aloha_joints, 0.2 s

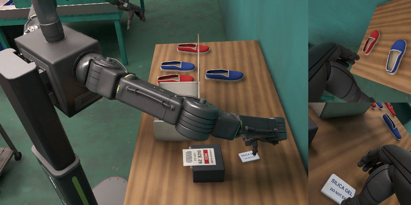R joints 58 82 -90 64 145 -58 -100, 406 -542 72, 1 0 -100, 57 82 0, 63, tips 13 2 105, 18 77 105, 4 77 105, -11 77 103, -23 78 90. L joints 122 48 -114 116 74 -67 72, 524 161 332, 0 0 -100, -100 0 0, 81, tips 13 10 103, 18 -89 104, 3 -90 105, -11 -90 102, -24 -88 86. Torso joints 771. Base. Camera -281 -843 895, 50 59 -64, 70 -70 -10
[2.129, 0.835, -1.982, 2.031, 1.289, -1.176, 1.265, 1.00, 0.013, 0.010, 0.103, 0.018, -0.089, 0.104, 0.003, -0.090, 0.105, -0.011, -0.090, 0.102, -0.024, -0.088, 0.086, 1.010, 1.426, -1.571, 1.108, 2.528, -1.016, -1.749, 0.78, 0.013, 0.002, 0.105, 0.018, 0.077, 0.105, 0.004, 0.077, 0.105, -0.011, 0.077, 0.103, -0.023, 0.078, 0.090, 0.771, 0.000, 0.000, 0.000]

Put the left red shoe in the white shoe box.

[2.129, 0.835, -1.982, 2.030, 1.290, -1.176, 1.265, 1.00, 0.013, 0.010, 0.103, 0.018, -0.089, 0.104, 0.003, -0.090, 0.105, -0.011, -0.090, 0.102, -0.024, -0.088, 0.086, 0.971, 1.391, -1.574, 1.064, 2.564, -1.001, -1.795, 0.78, 0.013, 0.002, 0.105, 0.018, 0.077, 0.105, 0.004, 0.077, 0.105, -0.010, 0.077, 0.103, -0.023, 0.078, 0.090, 0.771, 0.000, 0.000, 0.000]
